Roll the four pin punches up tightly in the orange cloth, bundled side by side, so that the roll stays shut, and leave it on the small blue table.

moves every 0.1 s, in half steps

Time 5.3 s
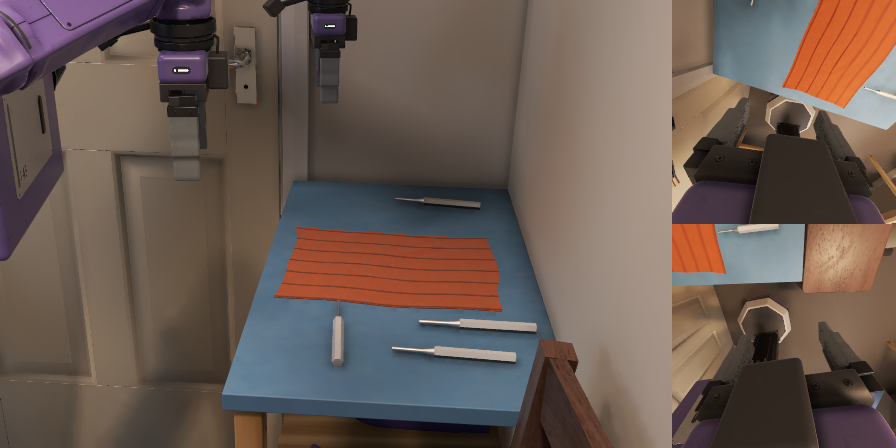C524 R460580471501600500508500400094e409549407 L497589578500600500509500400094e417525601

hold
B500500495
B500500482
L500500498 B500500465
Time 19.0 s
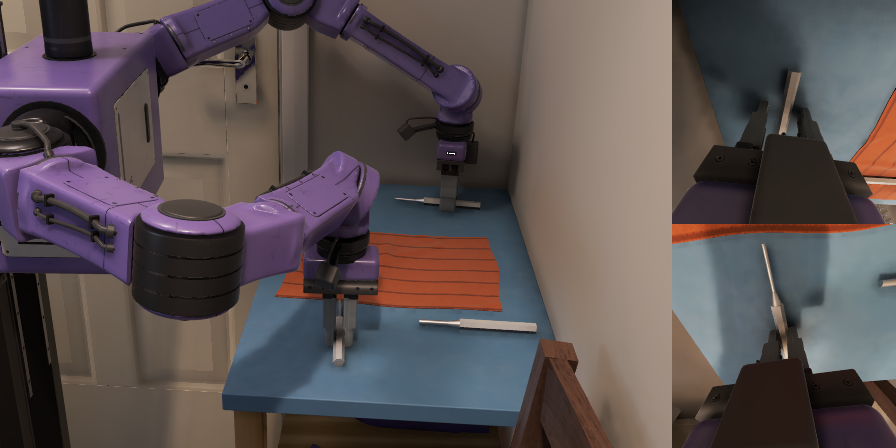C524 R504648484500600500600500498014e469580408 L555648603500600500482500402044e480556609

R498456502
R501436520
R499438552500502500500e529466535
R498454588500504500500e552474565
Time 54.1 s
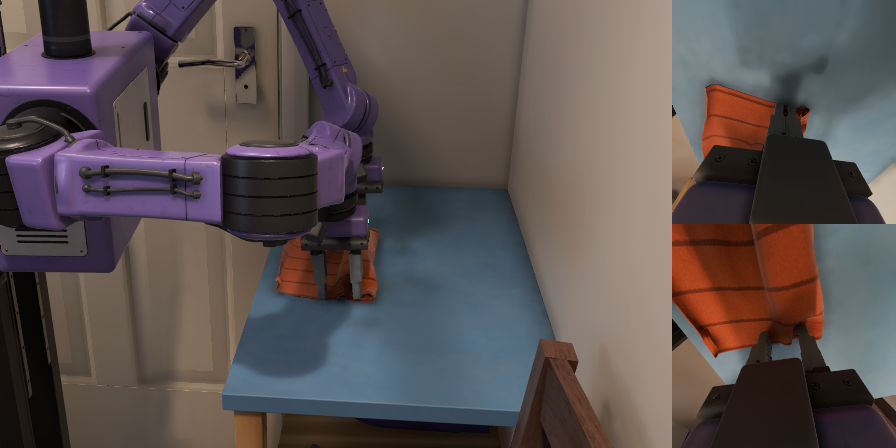C524 R504648515509600499599491490041e485574435 L511648568509600499599491490004e464527596

R500506500
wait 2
R504506500500500500490
R508506500500500500490
R512504500500500498490
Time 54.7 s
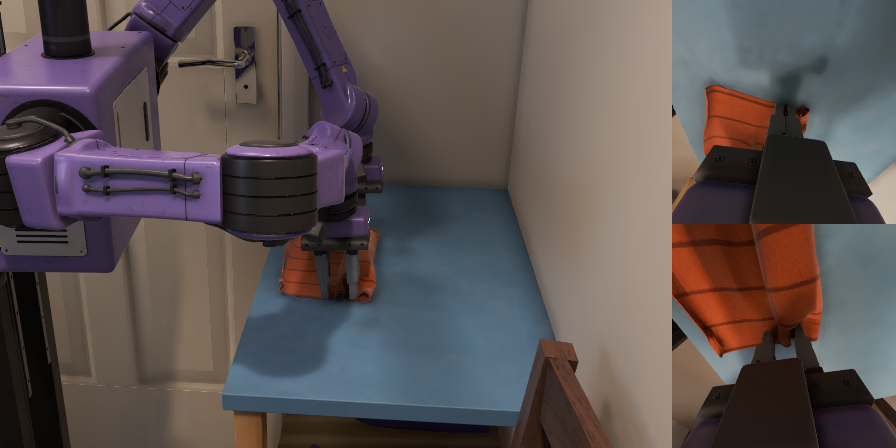C524 R504648515508600499599492490031e485574435 L511648568509600499599491490004e464527596

R512504498500500498490
R510504498500500498490
R508504498498500500490
R504504500498500500495
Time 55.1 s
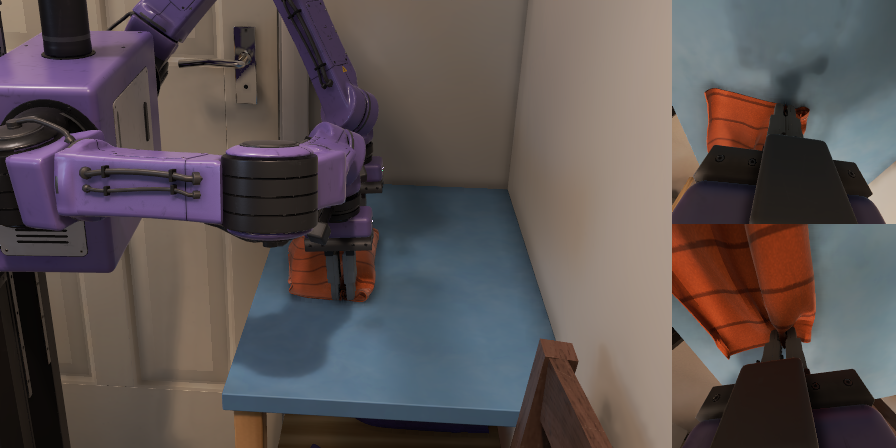C524 R505648515509600500599491490011e485574435 L511648568509600499599491490004e464527596

R502504500500500500495
hold
hold
hold
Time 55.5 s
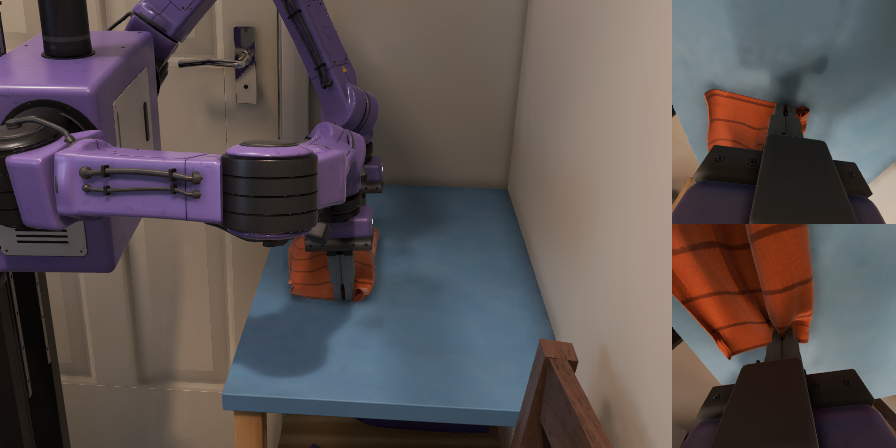C524 R506648515509600500599491490005e485574435 L511648568509600499599491490004e464527596

R502504500498502500490
hold
hold
R502504498500500502500
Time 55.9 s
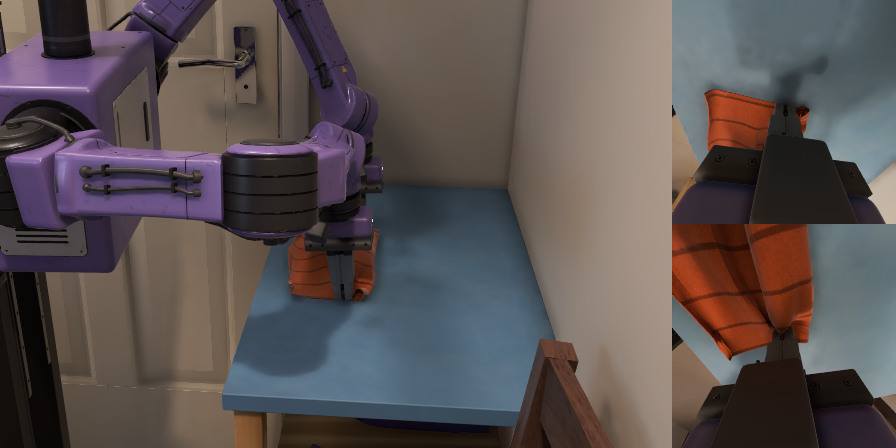C524 R506648515510600499599490490004e485574435 L511648568509600499599491490004e464527596

hold
hold
hold
R504490500e500502500 L502490500
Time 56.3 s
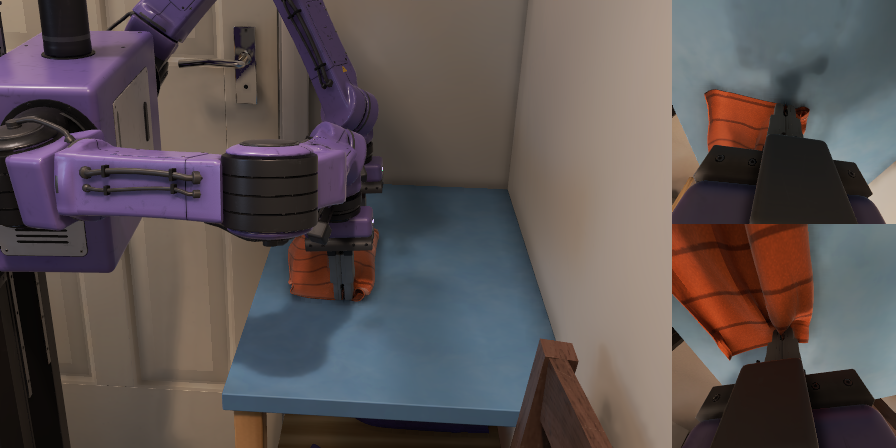C524 R506648515509600500599491490004e485574435 L511648568509600499599491490004e464527596

R508476498 L506476500
R514460498 L512460498
R518450498 L516450498
R522440497 L522442497
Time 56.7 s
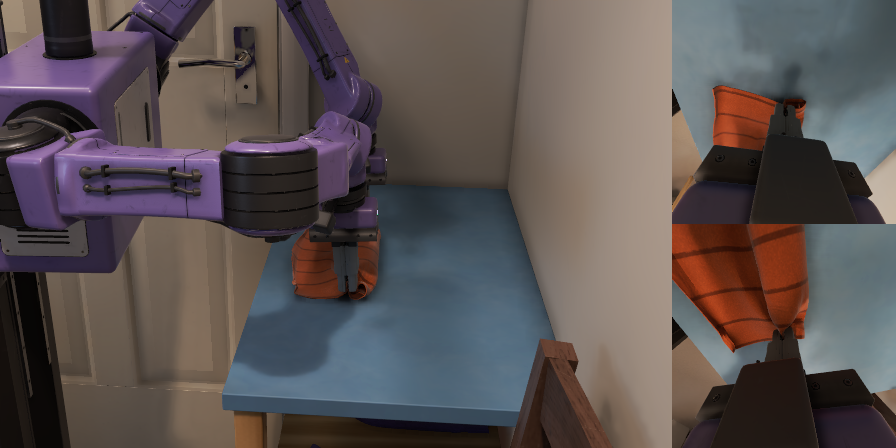C524 R507643514509600499599491490004e485572434 L513643568509600499599491490004e461525598

R528432497500500502500e496472500 L528434497500500502500
R532426497500500504500e496470504 L532426497500500506500
R536420497500500508500e496470506 L536420497500502508500
R544422495500500510500e498474510 L544420495500500510500
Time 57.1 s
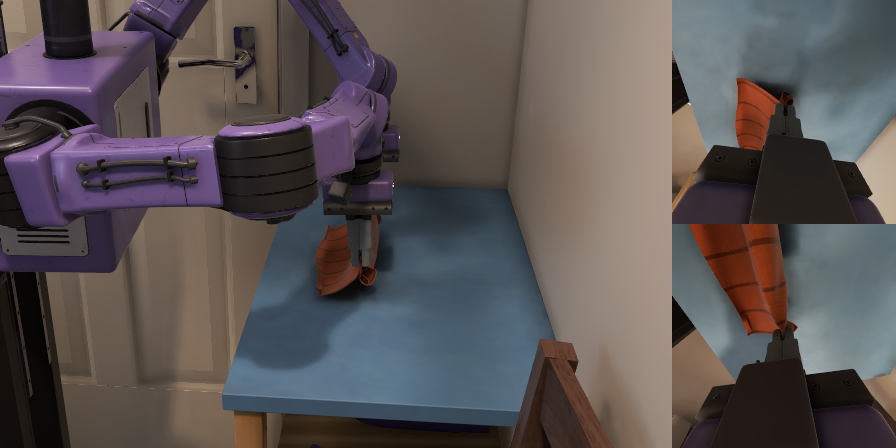C524 R512632514507600499599493490004e484567435 L518632568506600499599494490004e458524601

R552428495500500510500e500478514 L552428495500500510500
R558446494502500510500 L558446492502500510500
R560462494502500508500 L558462492502500508500
R544478495 L544478495
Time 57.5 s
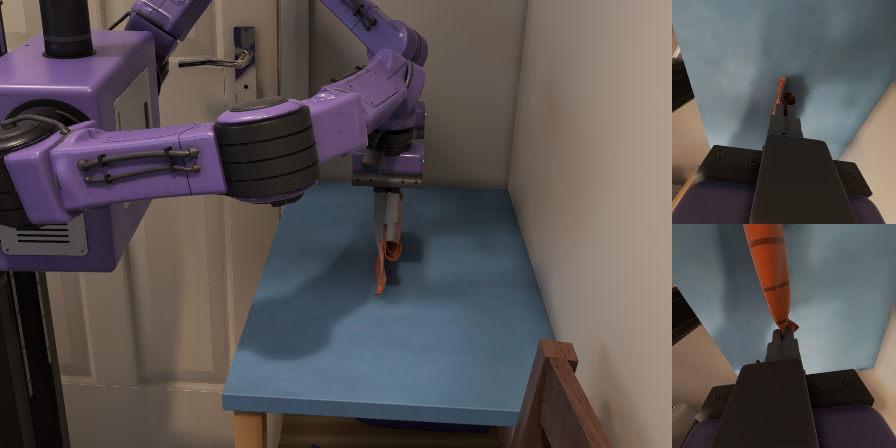C524 R520623513502600500599498490004e484564437 L525623567501600500599499490004e461525600

L524488497500500502500
hold
hold
hold
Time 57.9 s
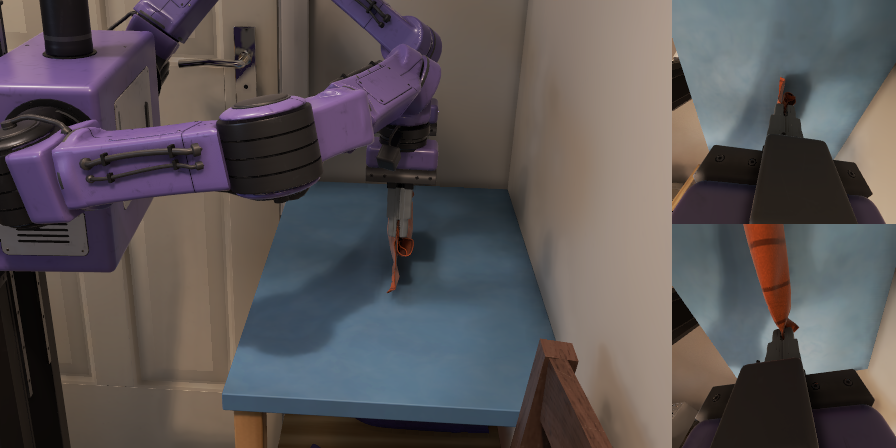C524 R524621513500600500599500490004e485564438 L530621566500600500599500490004e463527599

hold
hold
hold
R486514500 L484514502e498504510
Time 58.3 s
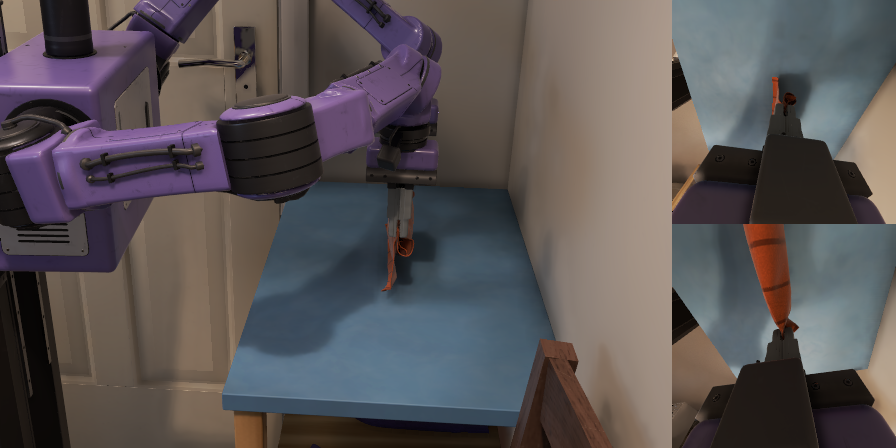C524 R524621513500600500599500490004e485564438 L530621566500600500599500490004e463527599

R470530503 L470530503
R452540503 L452538505
R440536506 L442534506
R432530506e496504484 L432528506
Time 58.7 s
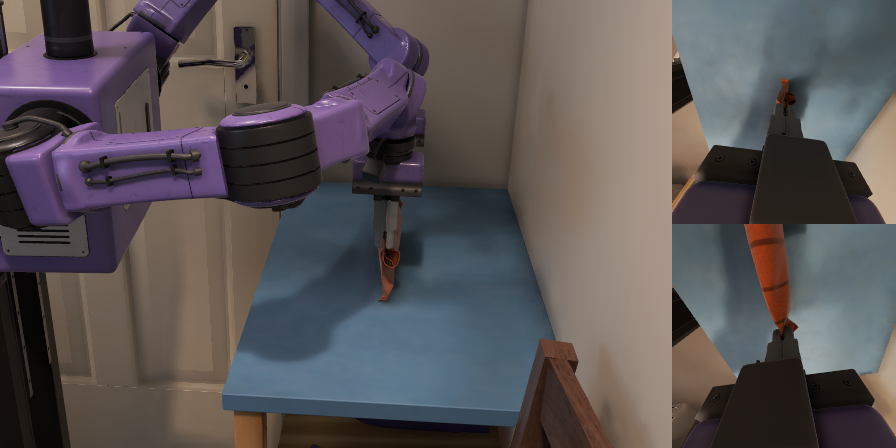C524 R518627513500600500599500490004e484566436 L524627567500600500599500490004e462526601

R430526506e498508488 L428526506
R432526506 L432526508
R438530506 L438530508
R446532505 L446530505e486494508
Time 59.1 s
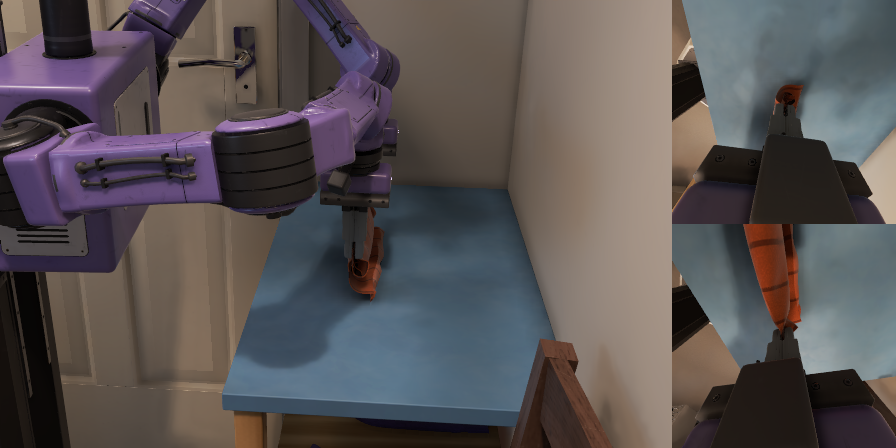C524 R508631514501600500599499490004e484567434 L513631568500600500599500490004e458523602

R454532503500500502500 L454532505
R468528503500500504500 L468528503500500504500
R484526500500500510500 L484526502500500510500
R506520498502500518500 L506520500500500518500
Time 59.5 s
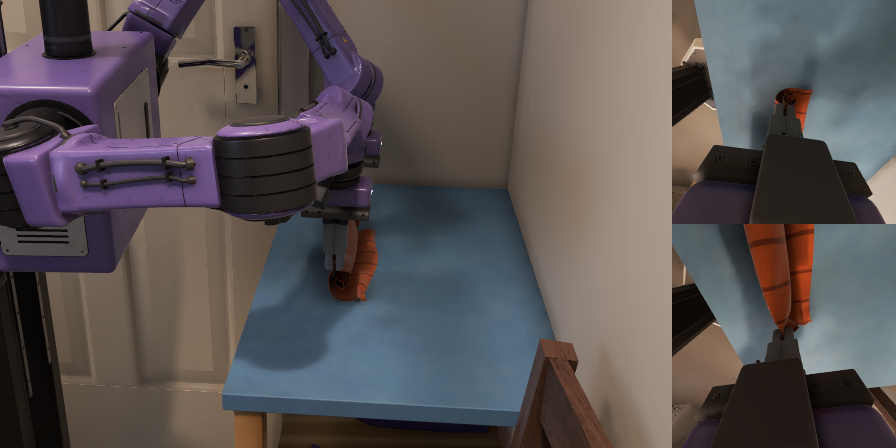C524 R502636515500600500599500490004e484568434 L507636569499600500599501490004e458523602

R524516497503500526500 L524516497503500526500
R536516497503500532500e510534516 L536516497503500532500
R538518497503500536500 L538520495505500536500
R534522497505500536500 L534522495503500536500
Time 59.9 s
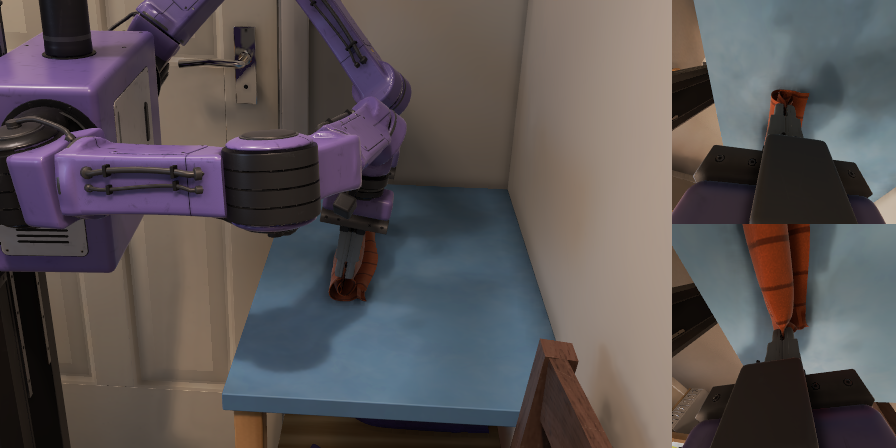C524 R506639515483598502598517490004e486573436 L512639568482598502598518490004e467531600

R532524497505500534500 L532524495503502534500
R528526497505500530500 L526526495503502530500
R524526497503500526500 L522526495503500526500
R516518498502500518500 L516520498502500518500
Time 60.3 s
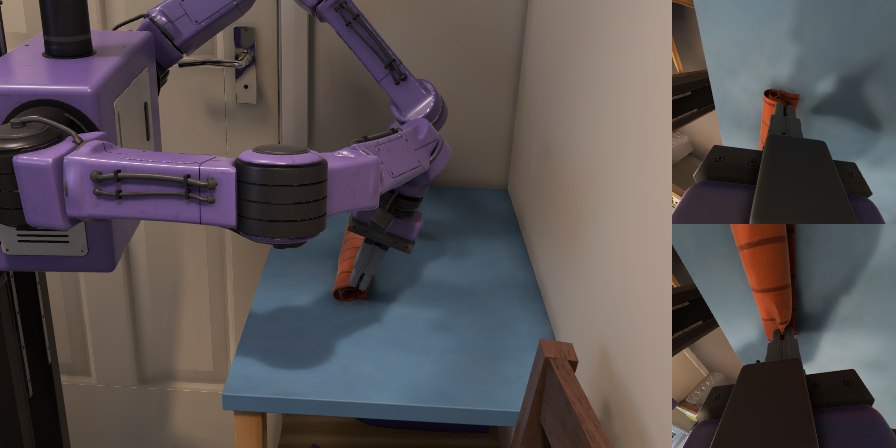C524 R511643514465594504593535490004e487578441 L516643568465594504593535490004e476540596

hold
hold
hold
hold
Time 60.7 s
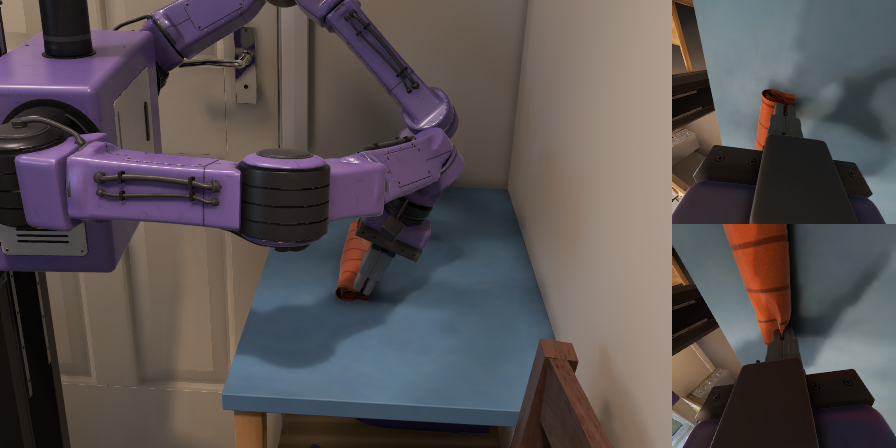C524 R512644514462592504592539491004e488579442 L517644567461592504592539491004e479543594

R500502500
R500502500500500500516 L500500500500500500516
hold
hold
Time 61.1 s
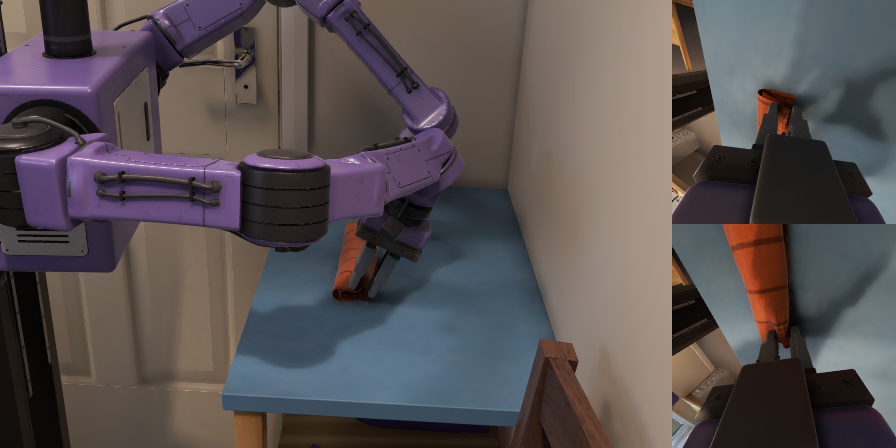C524 R512645514462592504592539491020e488579442 L517645568461592504592539491020e479543594

hold
R500498500 L500498500
R504480498498500494500 L504482502498500492500e488486514
R508460494498500484500 L508460506498500484500e473466521
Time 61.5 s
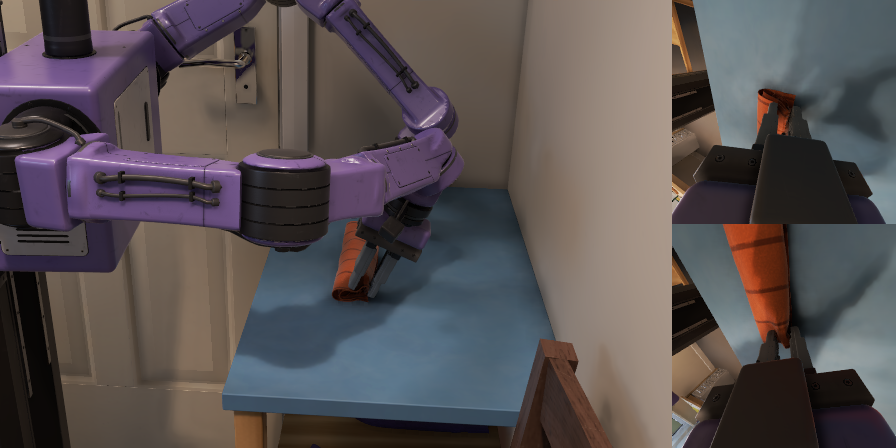C524 R512644514462592504592538491020e488579442 L518644568462592504592539490020e478543595

R508438484497500476500 L510440514497500476500e455446531
R501426476497500468500 L507426524497500470500e439434538
R495414462495500462500e472442439 L503412538497500462500e415424550
R489404452495500456500e462436429 L499402548495500456500e394420561
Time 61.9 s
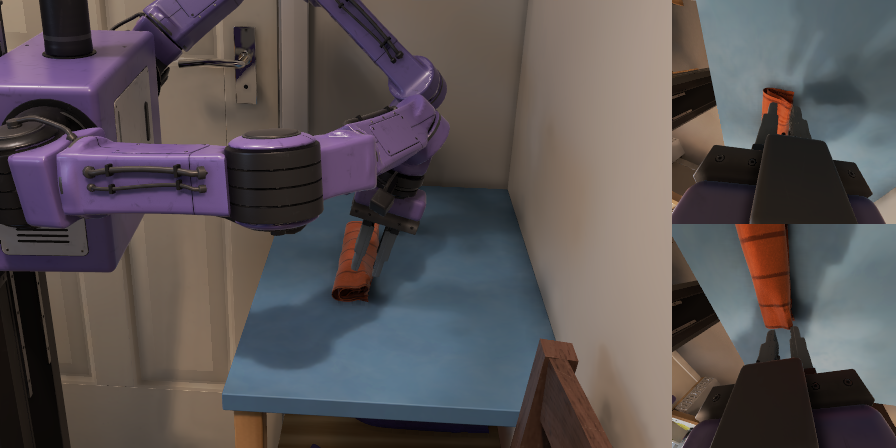C524 R513633510477597503597523490020e485571436 L519634571476597502597524490020e469533601

R485406450495500458500e458440431 L495404550495500456500e392430561
R485418456495500464500 L493418544497500462500e403446551
R489446470497500476500 L495446528497500476500
L500474516500500488500
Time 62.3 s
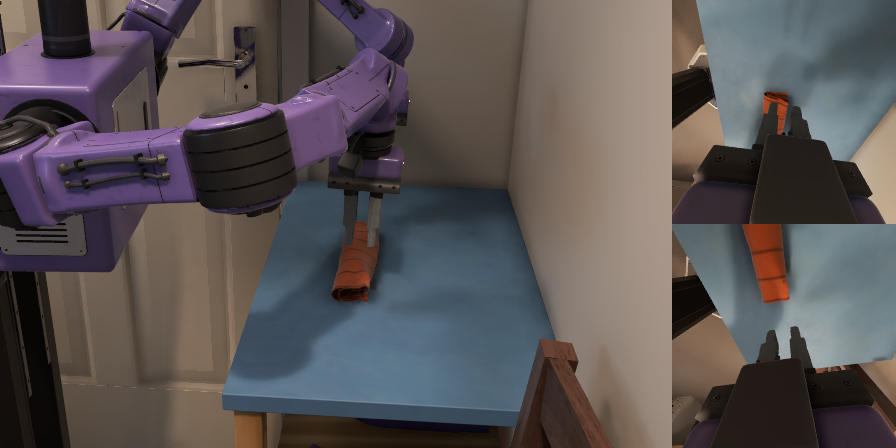C524 R510620503498600501599502490020e479562426 L518620578499600500599501490020e453524610

L502492506
hold
hold
hold
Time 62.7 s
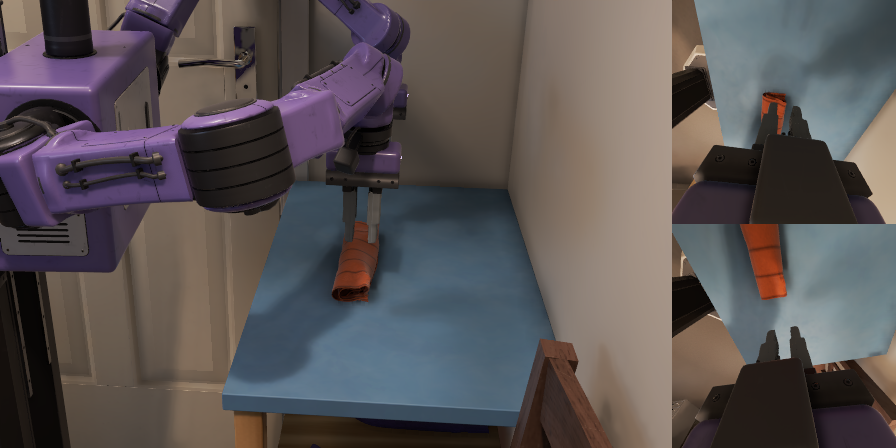C524 R511619503500600500599500490020e478562425 L518619579500600500599500490020e452523610

hold
hold
hold
hold
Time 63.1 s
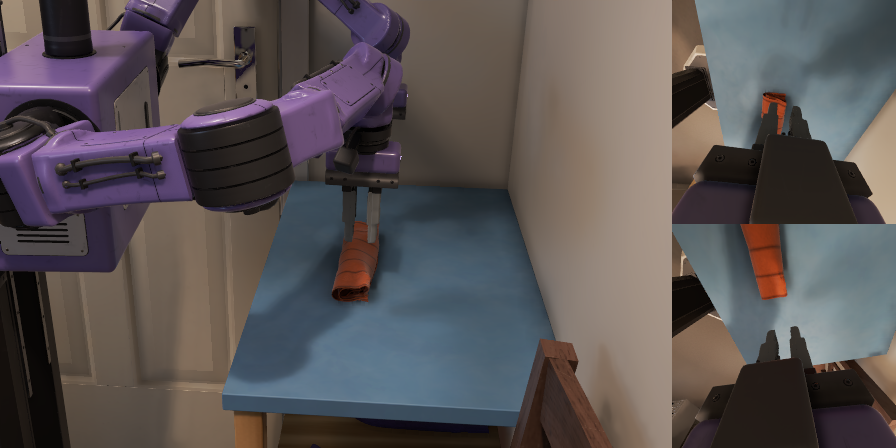C524 R510619503500600500599500490020e478562425 L518619579500600500599500490020e452523610

hold
hold
hold
hold
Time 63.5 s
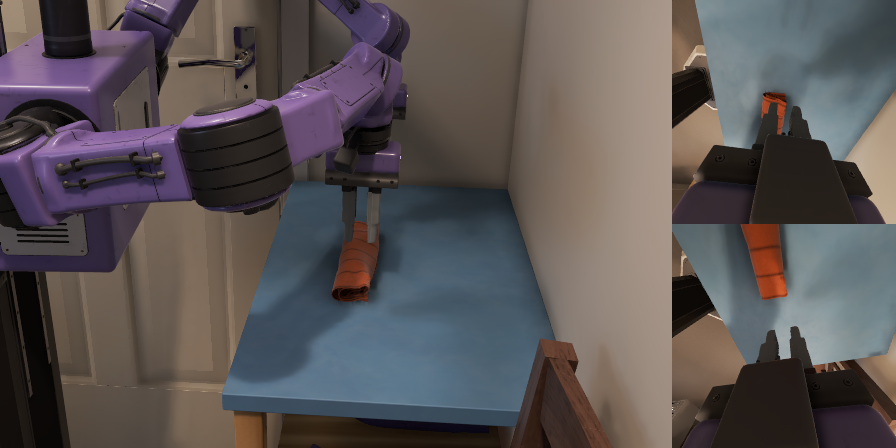C524 R510619503500600500599500490020e478562425 L518619579500600500599500490020e452523610

hold
hold
hold
hold
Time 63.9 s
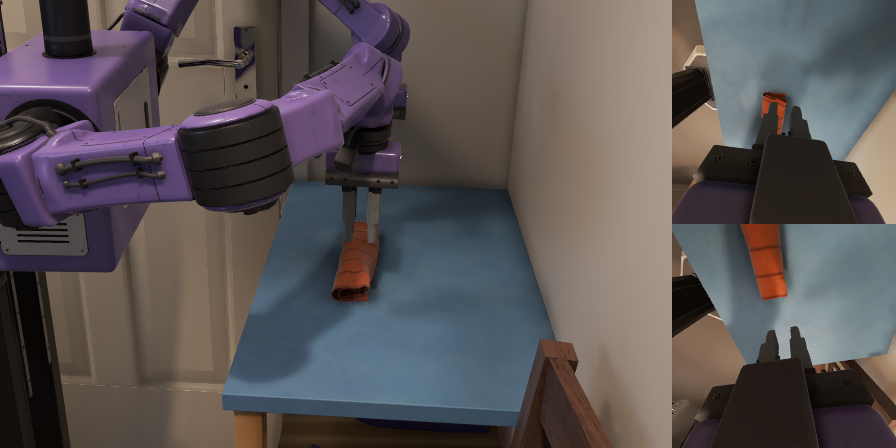C524 R510619503500600500599500490020e478562425 L518619579500600500599500490020e452523610

done
